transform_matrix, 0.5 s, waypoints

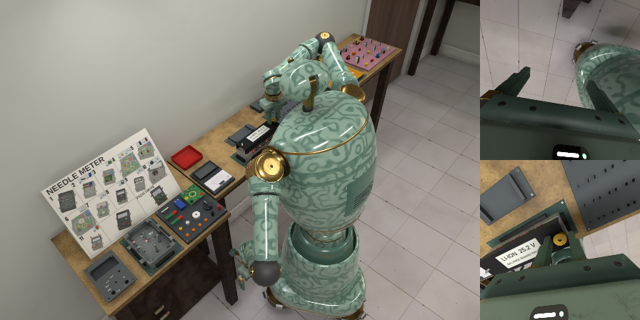R 402 -135 896, 0 -1 -100, -25 -97 1, 31. L 108 341 497, 0 0 -100, 1 -100 0, 110. Base. Camera -459 844 1983, 53 -46 -71, -71 -70 -7
right matrix: 0.967 -0.253 0.000 0.402 -0.253 -0.967 -0.012 -0.135 0.003 0.012 -1.000 0.896; gripper: 0.031
left matrix: 1.000 0.008 -0.004 0.108 0.008 -1.000 0.001 0.341 -0.004 -0.001 -1.000 0.497; gripper: 0.110
base: 0.000 0.000 0.000

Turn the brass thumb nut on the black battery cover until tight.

right matrix: 0.969 -0.249 -0.001 0.403 -0.249 -0.968 -0.013 -0.135 0.002 0.013 -1.000 0.896; gripper: 0.000
